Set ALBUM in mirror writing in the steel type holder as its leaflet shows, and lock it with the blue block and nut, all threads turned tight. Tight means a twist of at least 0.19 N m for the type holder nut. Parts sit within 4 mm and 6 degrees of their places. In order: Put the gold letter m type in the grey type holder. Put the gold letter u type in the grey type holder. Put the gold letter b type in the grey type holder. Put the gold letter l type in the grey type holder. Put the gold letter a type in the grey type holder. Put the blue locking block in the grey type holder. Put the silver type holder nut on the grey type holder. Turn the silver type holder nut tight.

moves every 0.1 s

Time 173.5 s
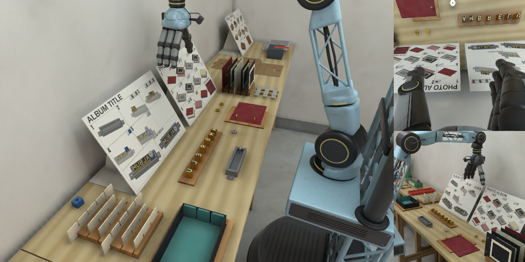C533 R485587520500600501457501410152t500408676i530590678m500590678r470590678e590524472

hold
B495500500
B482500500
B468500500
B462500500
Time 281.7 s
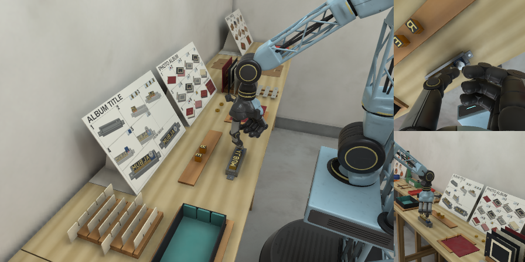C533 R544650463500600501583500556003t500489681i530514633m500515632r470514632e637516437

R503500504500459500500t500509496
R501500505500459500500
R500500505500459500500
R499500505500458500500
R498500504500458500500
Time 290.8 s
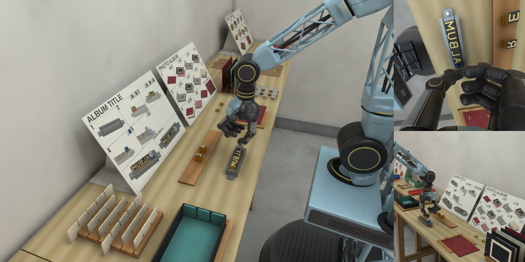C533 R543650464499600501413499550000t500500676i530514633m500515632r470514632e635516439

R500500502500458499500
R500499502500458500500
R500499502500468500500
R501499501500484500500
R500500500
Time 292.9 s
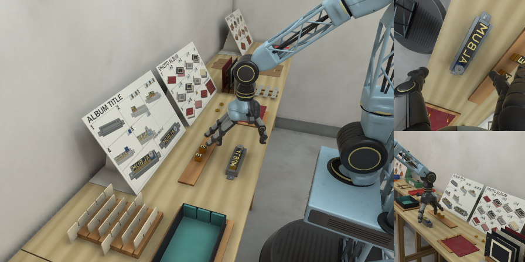C533 R543652465500600500400500492139t500417676i530625657m500579679r470624658e634516440

R500504500t500508499m500490499
R500504500t500507500m500490500
R500504500t500507500m500489500
R500504500t500507500m500489500
R500503500t500507500m500488500
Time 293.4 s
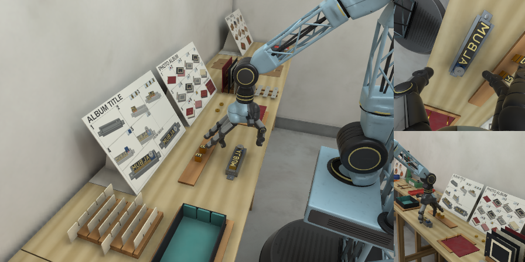C533 R543654465500600500400500492111t500428676i530625657m500563678r470625657e632516440

R500503501t500508500m500488500
R500503501t500508500m500488500
R500503500t500509500m500488500
R500502500t500509499m500488500
R500502500t500509499m500488500
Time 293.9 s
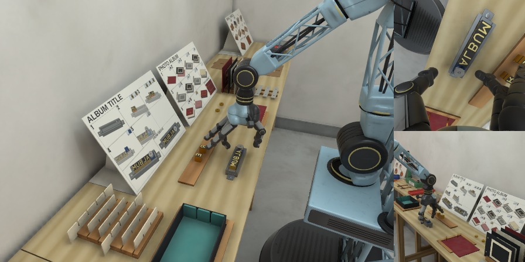C533 R543655465500600500400500492083t500439676i530625657m500546678r470625657e631516440

R500502500t500510500m500488500
R500502500t500510500m500488500
Rt500510500m500488500
R500501500t500511500m500495500
R500501500t500511500m500495500
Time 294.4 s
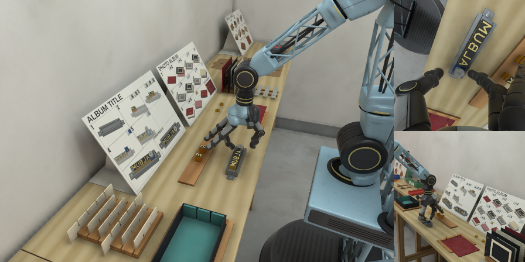C533 R543656465500600500400500492053t500453676i530625657m500529678r470625657e631516441

Rt500512500m500497500
Rt500512500
Rt500512500
Rt500502500m500495499
Rt500509497i500497503m500483494r500497502
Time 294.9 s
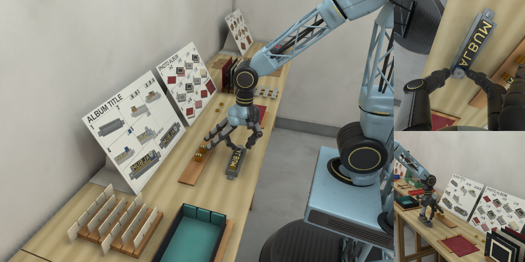C533 R543657465500600500400500492035t500468676i530625657m500526678r470625657e631516441

Rt500502500i500500499m500501500r500500499
Rt500501500i500500499m500501501r500501499
Rt500506499i500498501m500491498r500498502
Rt500516495i500495505m500475490r500495505
Rt500525490i500494505m500463481r500493506
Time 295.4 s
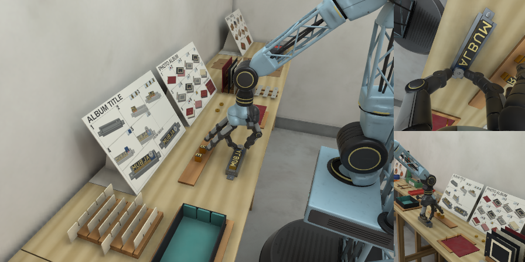C533 R543657465500600500400500492021t500475674i530622659m500519676r470622659e631516441

Ri500492506r500492506
Rt500521492i500492506m500464481r500492506
Ri500492505r500492506
R501500500500504500500i500492505m500464481r500492505
R501500500500509500500i500492505r500492505
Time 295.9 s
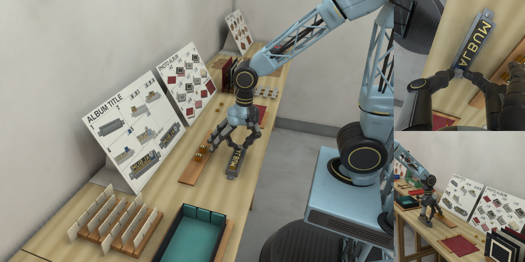C533 R543657465500600500400500492017t500477673i530611667m500518676r470612668e630516441

R501500500500513499500i500492505r500493504
R500500500500514499500i500492505r500492504
R500500500500515500500i500492504r500493504
R501500500500515500500i500492504r500494503
R501500500500514500500r500495502
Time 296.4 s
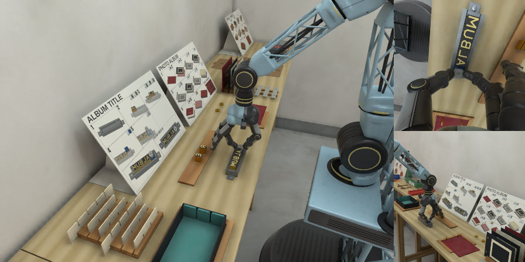C533 R543657465500600500402500518017t500477674i530598675m500517676r470599674e630516441

R501500500500514500500
R501500500500514500500i500498501r500497501
R500500500500515500500
R500500499500515500500
R500500499500515500500
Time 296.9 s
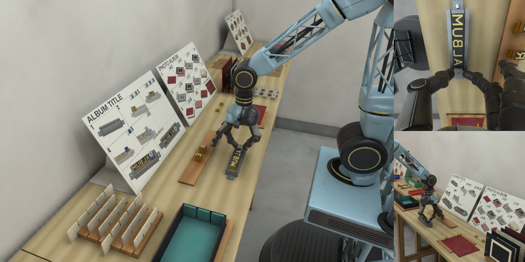C533 R543657465500600499409501542017t500477674i530595676m500517676r470595676e630516441

R500501499500514500500
R500500499500514500500
R500500499501512500500
hold
hold
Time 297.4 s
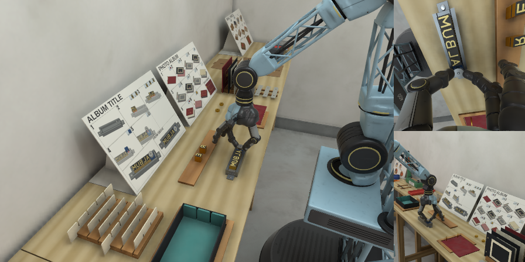C533 R543656465500600500419500559017t500477674i530595676m500518676r470595676e630516441

hold
R500500500500500500500
hold
hold
hold
R500500500500500500500
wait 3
R500500499500498500500t500515495m500474488
R499500498500496501500t500504499m500492498
R499500498500496501500t500499500m500500501
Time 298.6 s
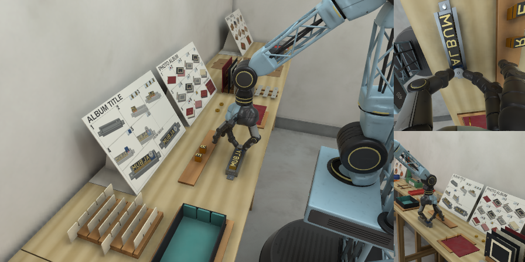C533 R543656466501600500417501556018t500476674i530595676m500518677r470595676e630516441

R500499499500497501500m500501500
R500498499500498500500t500499500
R500496499m500500499
R500490500t500497500m500502499
R500483500500499500500t500492501i500511494m500510500r500511494
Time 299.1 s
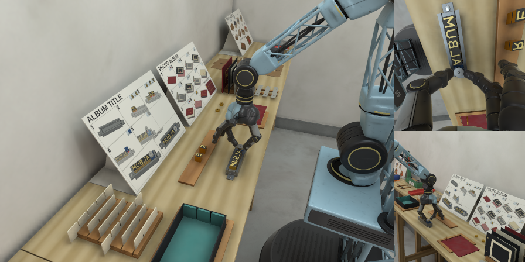C533 R543654465500600500416500554022t500475674i530595676m500520677r470595676e632516440

R500473499500495500500t500490501i500517491m500513501r500517491
R499466497500492500500t500492501i500520488m500510501r500517490
R499462494500490500500i500516489r500516490
R499463491499490500500t500498501i500513490r500513490
R498467488499490499500i500510492r500510492
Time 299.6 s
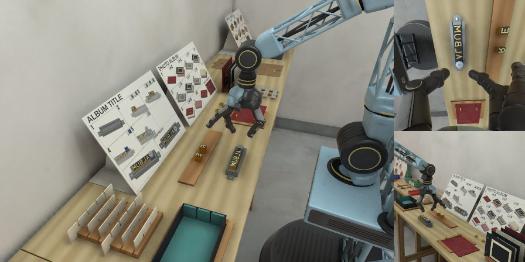C533 R543637463499600500409499542043t500465675i530618662m500532678r470619662e643516437

R498472488500492499500m500501500r500505495
R498480491500494499500r500505496
R499488494
R499495498
R500498499r500504496
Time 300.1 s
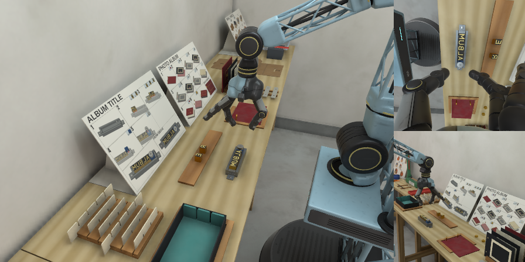C533 R542628459500600500406500534044t500465676i530624657m500533678r470622659e647516436

hold
Rr500503497
Rr500504496
hold
hold
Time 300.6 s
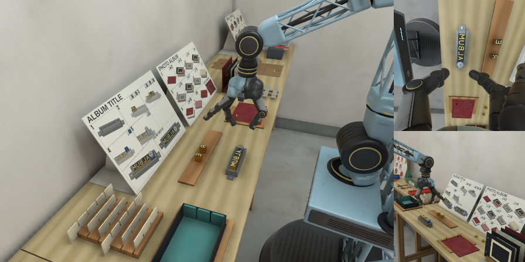C533 R542628459500600500406501534045t500465676i530624657m500533678r470622660e647516436

Rr500503497
hold
hold
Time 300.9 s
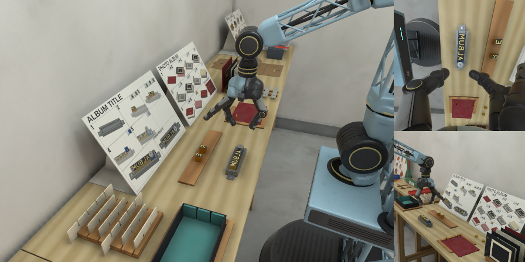C533 R542628459500600500406501534045t500465676i530624657m500533678r470621660e647516436

hold
Rr500503497
hold
hold
Rr500503497
hold
Rr500503497
Rr500503497
Rr500506494
done
